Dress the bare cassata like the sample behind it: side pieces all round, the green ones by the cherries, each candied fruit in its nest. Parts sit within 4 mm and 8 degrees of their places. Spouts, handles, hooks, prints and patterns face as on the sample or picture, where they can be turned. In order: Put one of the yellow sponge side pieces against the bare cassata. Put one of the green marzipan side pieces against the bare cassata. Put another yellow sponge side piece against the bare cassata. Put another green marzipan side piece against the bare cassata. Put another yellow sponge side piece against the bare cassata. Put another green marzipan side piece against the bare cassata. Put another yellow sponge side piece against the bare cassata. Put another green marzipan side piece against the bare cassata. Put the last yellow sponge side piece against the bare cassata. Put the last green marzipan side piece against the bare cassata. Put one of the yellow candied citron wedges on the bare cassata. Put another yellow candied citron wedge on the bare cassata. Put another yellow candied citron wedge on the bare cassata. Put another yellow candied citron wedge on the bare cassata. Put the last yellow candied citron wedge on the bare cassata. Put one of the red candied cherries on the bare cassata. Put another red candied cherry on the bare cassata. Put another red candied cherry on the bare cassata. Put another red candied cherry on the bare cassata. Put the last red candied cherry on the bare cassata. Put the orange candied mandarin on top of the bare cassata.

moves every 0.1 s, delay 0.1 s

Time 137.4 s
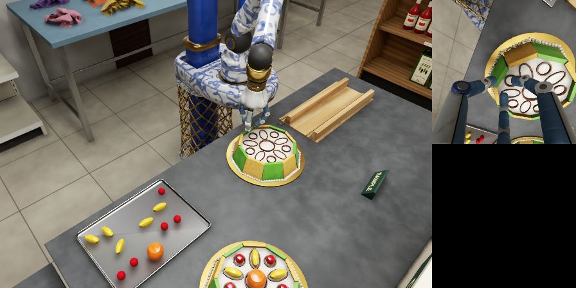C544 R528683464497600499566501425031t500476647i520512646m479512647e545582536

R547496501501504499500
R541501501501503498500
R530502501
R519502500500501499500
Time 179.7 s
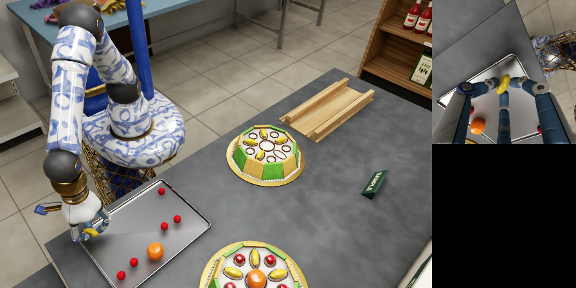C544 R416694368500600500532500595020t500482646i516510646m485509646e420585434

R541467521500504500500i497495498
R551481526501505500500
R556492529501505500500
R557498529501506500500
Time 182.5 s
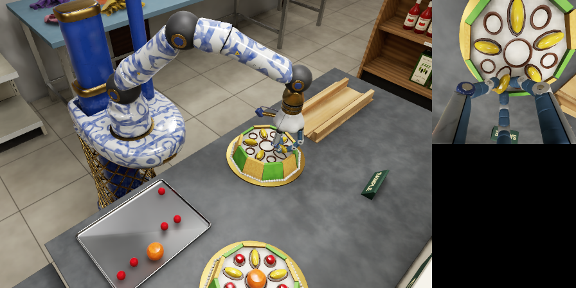C544 R552686438500600500574500567020t500482647i516509646m485509646e477597454

R499506500500501500500
R498511500500502500500
R498512500500502500500
R499508500t500504498i498497499m502497499
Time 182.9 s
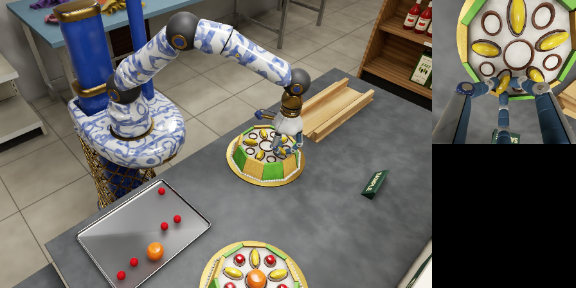C544 R552690438499600500576500565020t500482647i516509646m484508645e477598454

R500504500t500502500i499499500m501499500
Rt500499500i501500500m499500500
R500500500t500499500i501501500m499501500
Rt500499500i502501500m498501500
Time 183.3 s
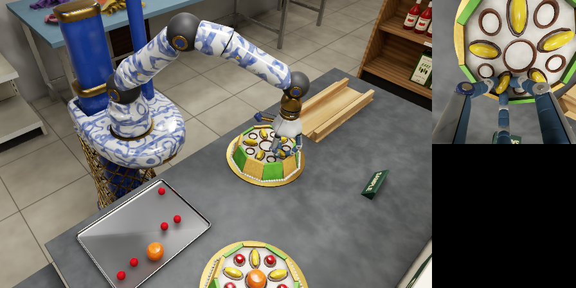C544 R552691438500600500576500565022t500480647i516510646m484509646e478598454

Rt500498499i503501500m498501500
Ri503501500m498501500
Ri502501500
Rm500499500
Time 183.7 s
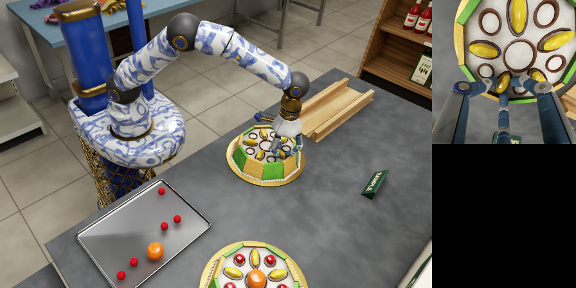C544 R552691438500600500576500565027t500478646i519511646m482510646e478598454

Rt500499500m500500501
Rm499501501
hold
hold
hold
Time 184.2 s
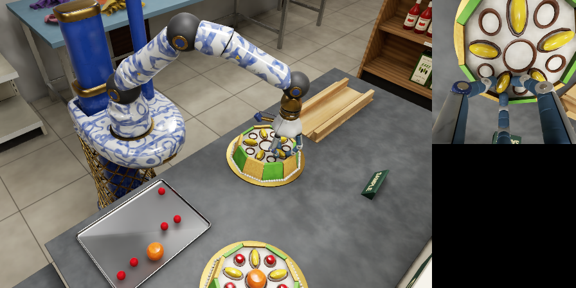C544 R552691438500600500576500565028t500477646i520511646m481510646e478598454

R500493500
R498485499t500499500i501501500m499501500
R488476496m499501500
R475471492i501501501m499501500
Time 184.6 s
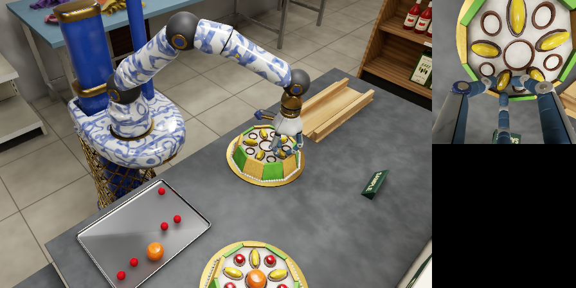C544 R551688438500600500576500565029t500477646i520511646m481511646e477597454

R458479487
R444491482
R438498480
R437500480
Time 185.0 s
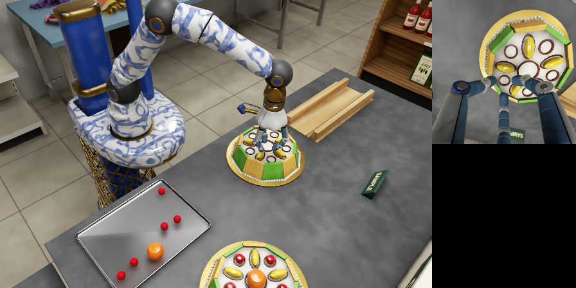C544 R535680433500600500576500565031t500476646i521512647m480512646e462587455

R437500480
R438500479
R438500479
R437500480
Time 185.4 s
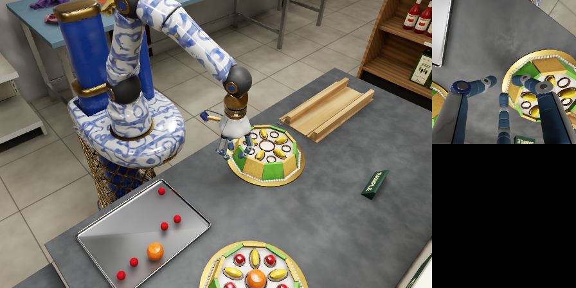C544 R508680424501600500576500565032t500476646i521512647m480512646e445578459

R437500480
R438501480
R439507480
R441514481
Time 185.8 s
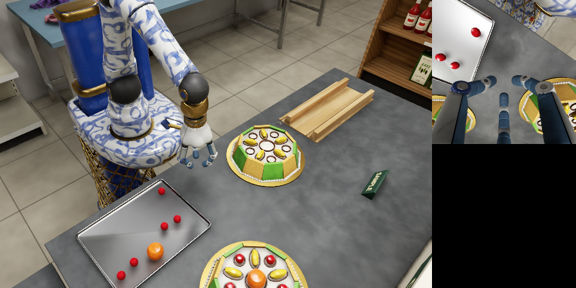C544 R481680415501600500576500565032t500476646i521512647m480512646e433574466

R450526483500500501500
R462535487
R476532491
R487522495
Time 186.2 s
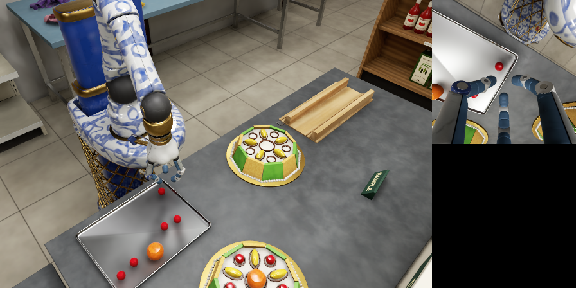C544 R460691408501600500576500565032t500476646i521512647m480512646e430575463

R494511498500500500500
R498503500
hold
hold
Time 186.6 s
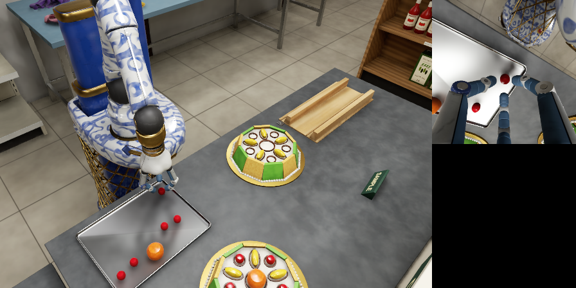C544 R456697407500600500576499565032t500476646i521512647m480512646e431576459

R501504500
R501509501
R501512501
R501513501t500502500i497498500m502499500
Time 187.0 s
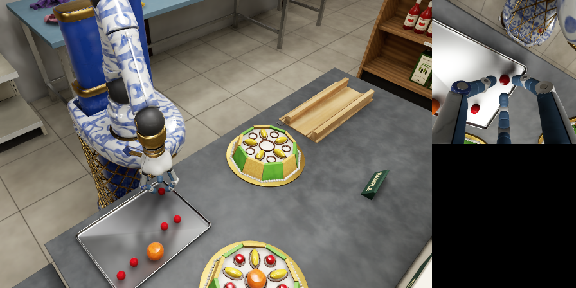C544 R456698407500600500576500565032t500476646i521512647m480512646e432576457

R501510500t500504500i495497500m504498500
R500507500t500504500m504498500
Rt500504500i495497500m504498500
R500501500t500504500i495497500m504497500
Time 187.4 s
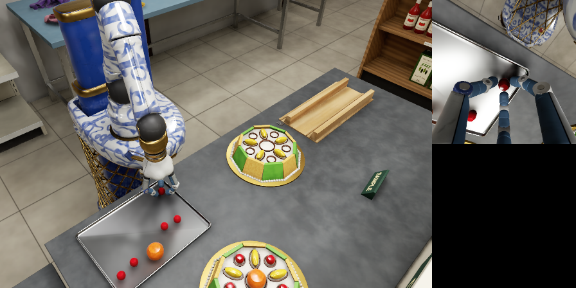C544 R457703408500600500576500565024t500480646i517510647m483510647e434577454

Rt500504500i495497500m504497500
Rt500500501i498499499m501500500
Rt500503498i495497496m505498497
Rt500506497i492495495m507496496
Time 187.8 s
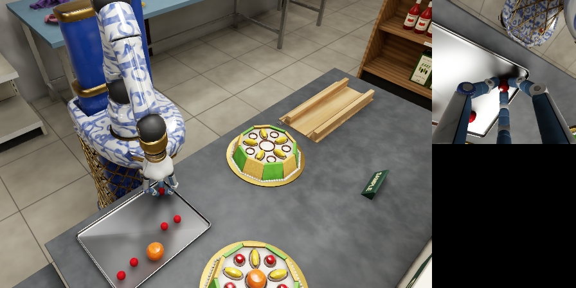C544 R457703408500600500576500565019t500482647i514508648m485509647e434577454

R500499500
R501493500t500505498i493496497
R502485500
R505472502
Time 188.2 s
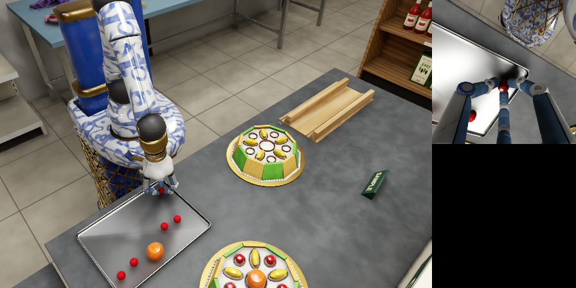C544 R457702407500600500576500565017t500483646i513508646m486508646e433577455

R510461503i494496497
R523459507500501501500
R538464510
R550477513500501500500
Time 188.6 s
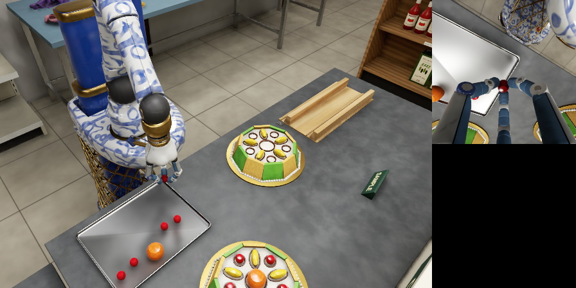C544 R462687409500600499576500565017t500483646i513508646m486508646e430574465

R556489516500502500500
R558496517
R559498516501502499500
R559498516
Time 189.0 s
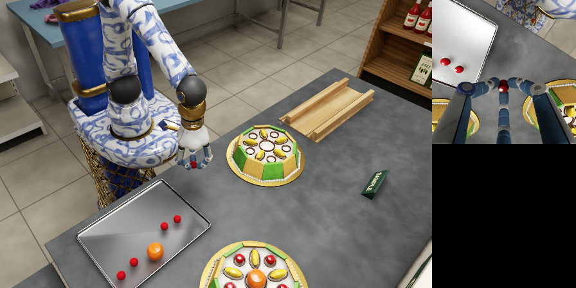C544 R485681416499600499578501563017t500483646i513508646m486508646e435575464

R559499517500502499500
R559499517
R559498516500502499500
R559498516
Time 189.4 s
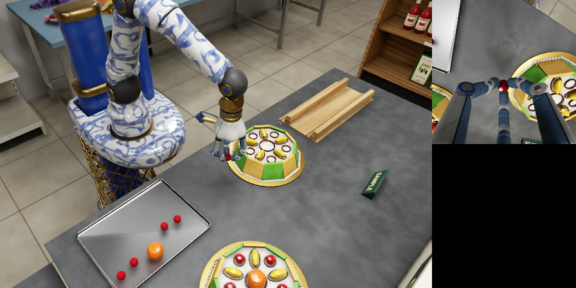C544 R510680423499600500579501561017t500483646i513508646m486508646e448579457

R558500516500501499500
R553506515500501499500
R544513512500501499500
R529515508e525516500
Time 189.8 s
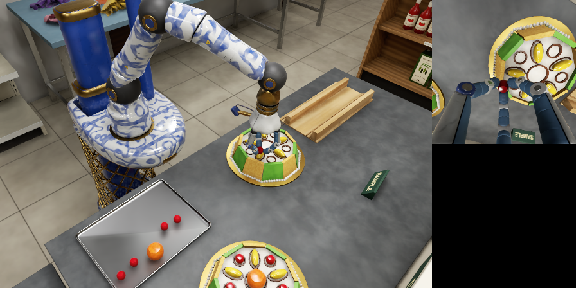C544 R535680430499600500580501559017t500483646i513508646m486508646e464588453

R515514504
R505508501
R501503499
hold
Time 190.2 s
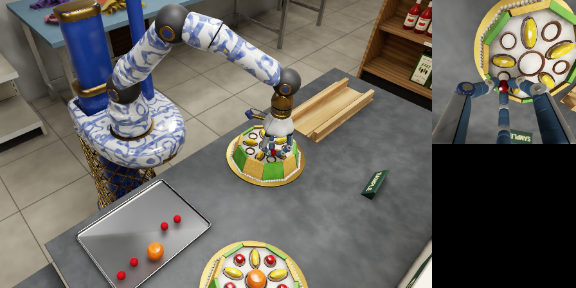C544 R543686432499600500581501559017t500483646i513508646m486508646e471593453

hold
R499506501
R499512502
R500512502
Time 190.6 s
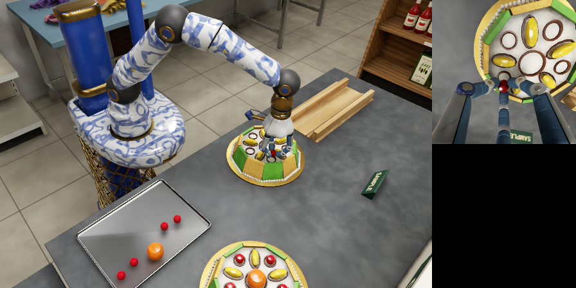C544 R543687432500600500581500559017t500483646i513508646m486508646e471593453

R500509501t500504498i496497498m505497498
R500505500t500501499i499499499m502499499
Rt500499500i501500500m499500500
Rt500499500i501501500m499501500
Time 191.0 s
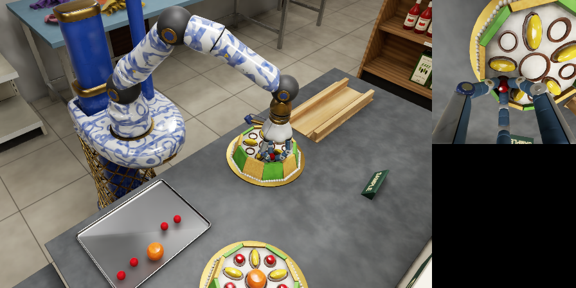C544 R543691433500600500581500559018t500482646i514508646m486508646e472594453

Rt500498500i501501500m498501500
R500500500t500498500i502501500m498501500
Rt500497500i503502500m497502500
Ri504502500
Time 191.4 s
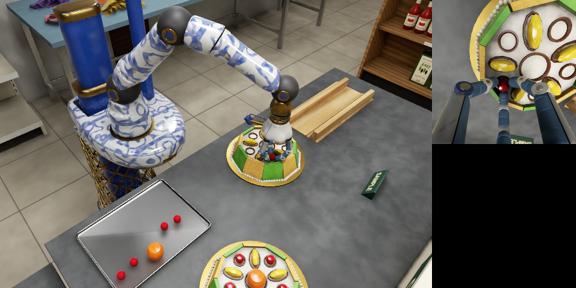C544 R543691433500600500581500559023t500480646i516509647m483510646e472594453

hold
Rm499501500
hold
hold
R499493500
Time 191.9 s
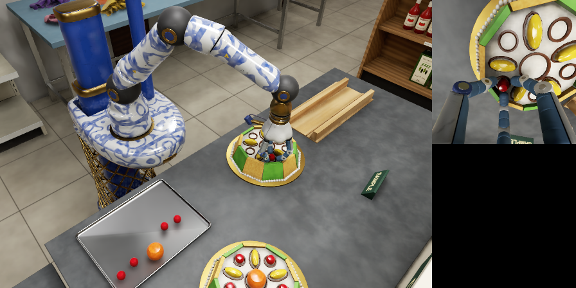C544 R543691433500600500581500559028t500478646i519511647m481511646e472594453

R498486498t500498500i501501500m498501500
R490476492500501500500
R480471483500502500500i501501500
R466479472500503500500
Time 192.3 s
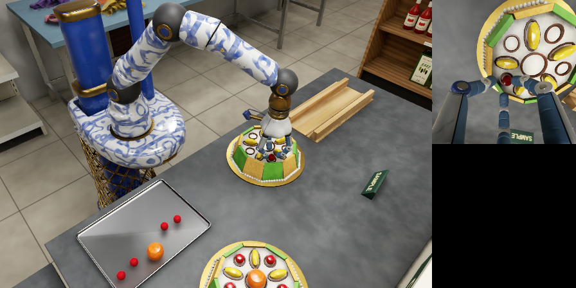C544 R540684430500600500581500558031t500476646i520512647m479512647e469592453

R456492462500503500500
R451499458500504501500
R450500458500504501500
R450500459500505501500
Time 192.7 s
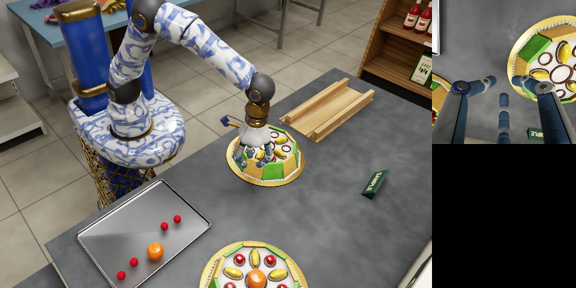C544 R522680414500600500584500554032t500476646i520512647m479512647e458585451

R450500458500505500500
R450500458500505500500
R450500458500505501500
R451500458500505501500
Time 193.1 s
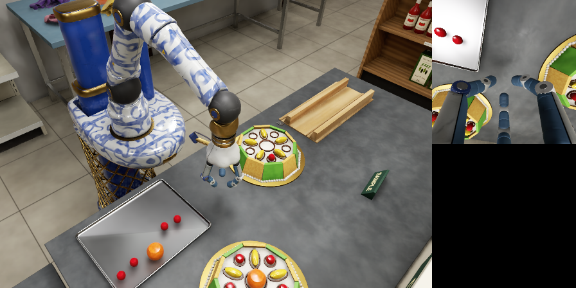C544 R500680396500600500588500548032t500476646i520512647m479512647e448582448

R451500458500506501500
R451499459499506500500
R450500459499505500500
R451500459500505501500
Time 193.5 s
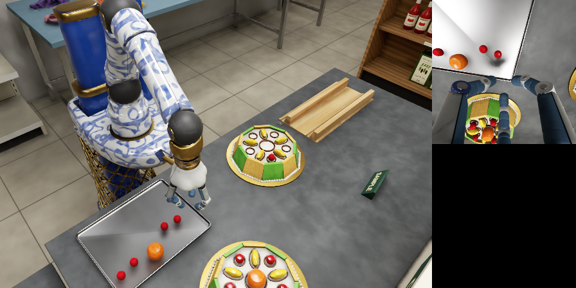C544 R478680378501600500592500540032t500476646i520512647m479512647e441583443

R451501458500505501500
R452506458499505500500
R453514461499505500500
R461526467
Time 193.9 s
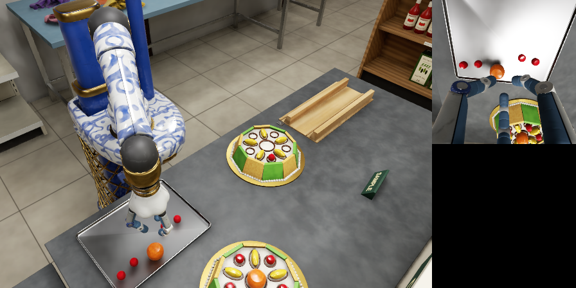C544 R457682360500600500594500533032t500476646i520512647m479512647e436587433

R470535474499503500500
R481532484
R491522492
R497510497
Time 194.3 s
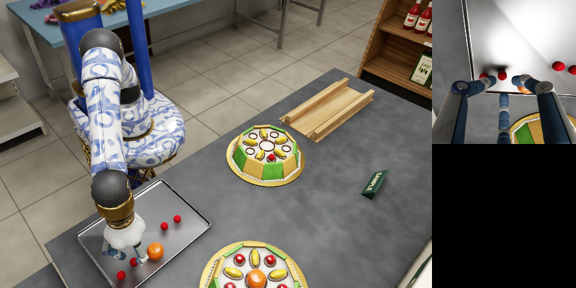C544 R445695350500600500595500530032t500476646i520512647m479512647e433595422

R500503500500500501500
hold
R501500500
hold
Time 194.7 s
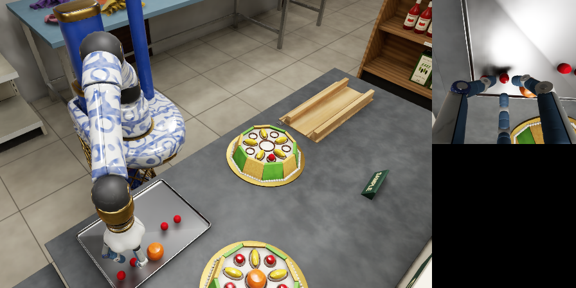C544 R445696350500600500595500530032t500476646i520512647m479512647e433596421

R500504500
R501509501
R501512501
R501513500t500502500i498498500m502499500
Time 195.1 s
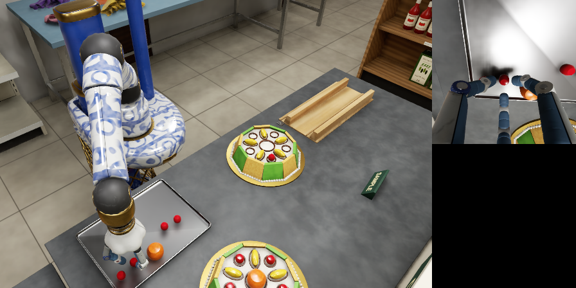C544 R445699350500600500595500530032t500476646i520512647m479512647e433597420

R500511500t500505500i496497500m504497500
R500508500i496497500
Rt500505500i495497500m504497500
R500501500t500505500i495498500m504498500
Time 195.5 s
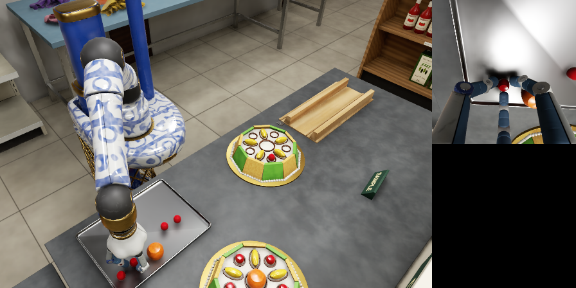C544 R445703350500600500595500530023t500481646i517509647m482510647e433598419

Rt500505500i495498500m505498500
Rt500499500i500500499m505498500
Rt500502499i496497498m503498499
Rt500506497i492494496m507496496
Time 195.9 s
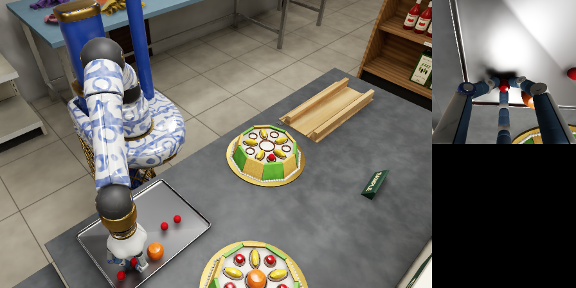C544 R445703350500600500595500530019t500482647i515509647m486508647e433598419

R500499500t500505498i493496497m504498497
R500493501
R501483502
R504469505
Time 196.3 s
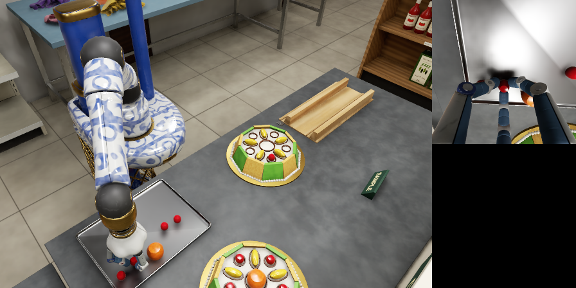C544 R445701350500600500595500530017t500483647i514508647m486508646e433598419

R508458511500501500500
R518457524
R528465536t500505498m505497498
R535480544501501500500i493495497m506496497
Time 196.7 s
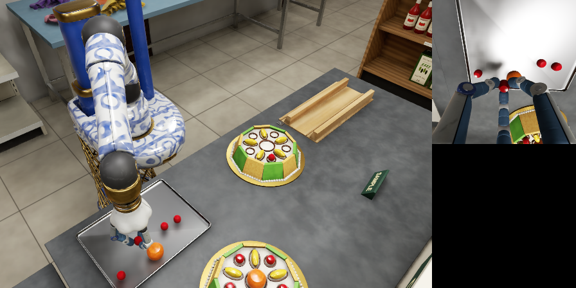C544 R451685357500600499596500529017t500483647i514508647m485508646e434590428

R538492549t500506498i493495496
R539498551501501500500
R540499552500501500500
R540499552500502500500
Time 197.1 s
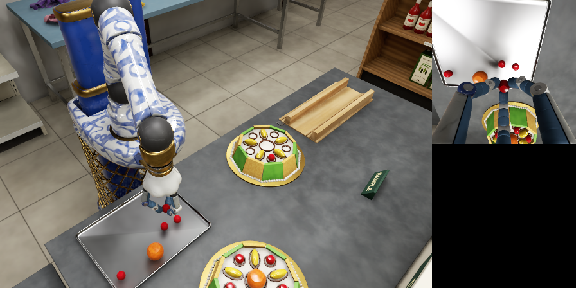C544 R467681378500600499596501527017t500483647i514508647m485508646e437582443

R539499551
R539499550501501499500
R539499550501501499500
R539498551501502500500
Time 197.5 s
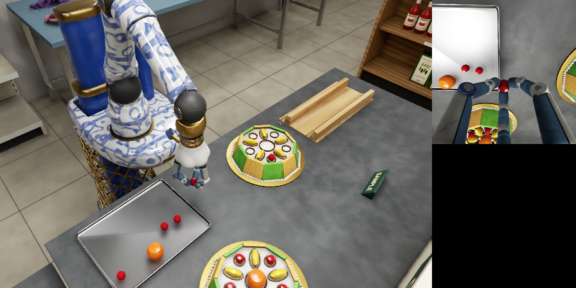C544 R485680400500600499597500525017t500484647i514508647m485508646e438578454

R540498551
R540499551501501500500
R539499550501501499500
R539498550501501499500
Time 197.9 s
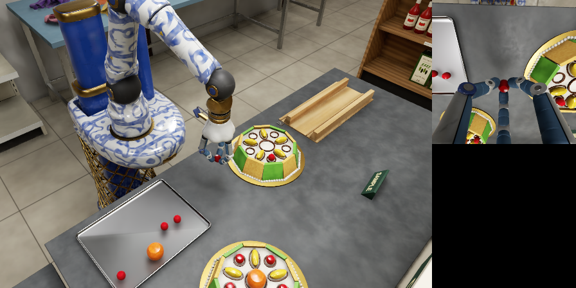C544 R502680423499600499597501523017t500484647i514508647m485508646e442577461

R539498550
R540499551500501500500
R539500550
R536505546501501499500
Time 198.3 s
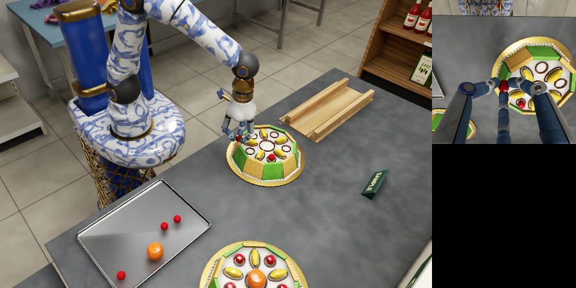C544 R519679445499600499598501522017t500484647i514508647m485508646e448578464

R531511539
R521515527
R511515514
R504509504
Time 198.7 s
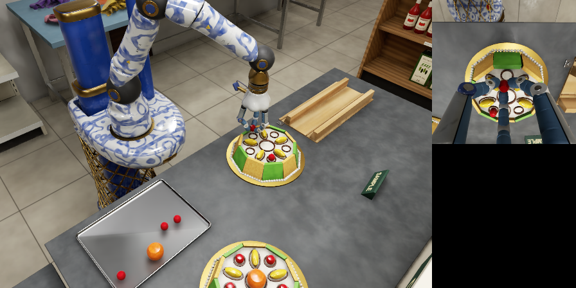C544 R530684460500600500598501521017t500484647i514508647m485508646e458582465

hold
hold
R499500500
R500501500
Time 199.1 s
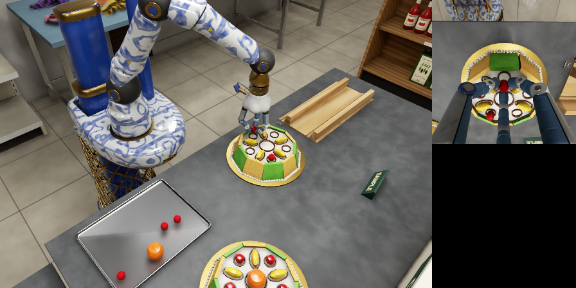C544 R531686460500600500598500521017t500484647i514508647m485508646e460583464

R501506500
R501511499
R500512499t500506497i494495497m507497497
R500509500t500505498i496496498m505498498
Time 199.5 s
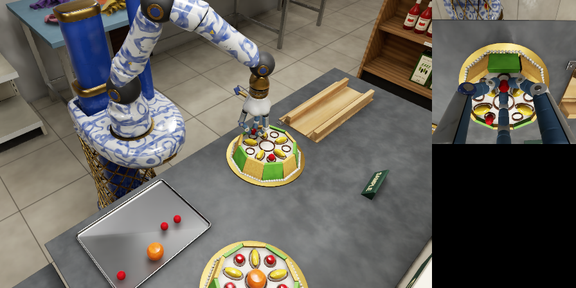C544 R531689460500600500598500521017t500484647i514508647m485508646e461584464

R500505500t500502499i498499499m502499499
Rt500499500i500500499m499500500
R500500500t500498500i501501500m498500500
Rt500498500i501501500m498501500
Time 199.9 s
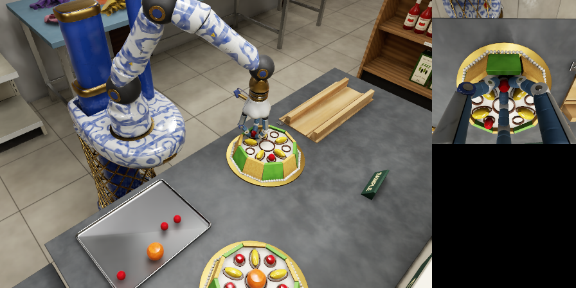C544 R531691460500600500598500521019t500482647i515509647m485508647e462584463

Rt500498500i502501500m498501500
Rt500496500i504502500m497502500
hold
Rm498502500
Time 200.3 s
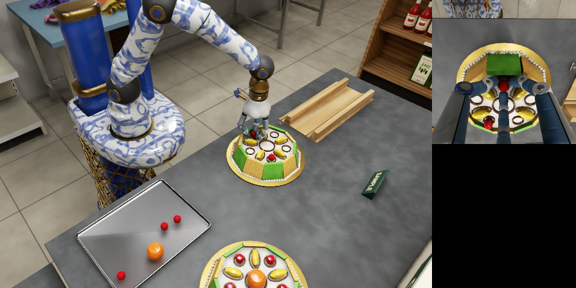C544 R531691460500600500598500521026t500479647i518510647m482510647e463584464

hold
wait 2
R500494500
R498486499t500499500i501501500m499501500
R493477492500501500500
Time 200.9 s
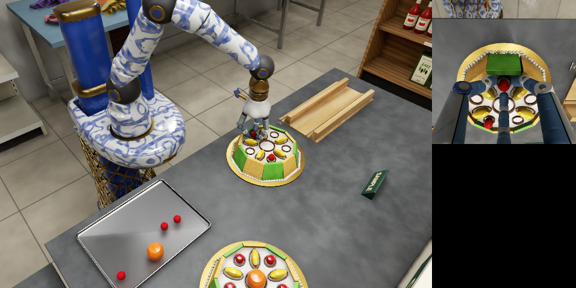C544 R531690460500600500598500521029t500477647i519511647m480511647e462584464

R486471482500502500500t500499500
R475479467500502500500i501500500
R466492456500503500500
R462499451500504501500
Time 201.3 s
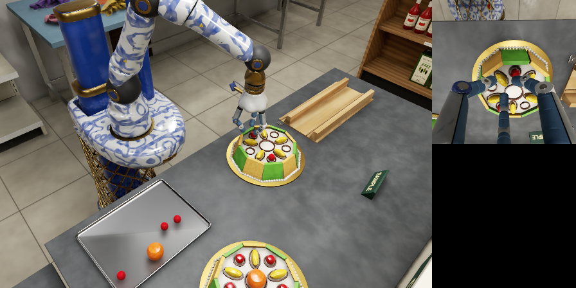C544 R525680452501600500598499519031t500476647i520512647m480512647e453580464

R462500450500504501500
R462500450500504501500
R461500450500504501500
R462499451499504500500
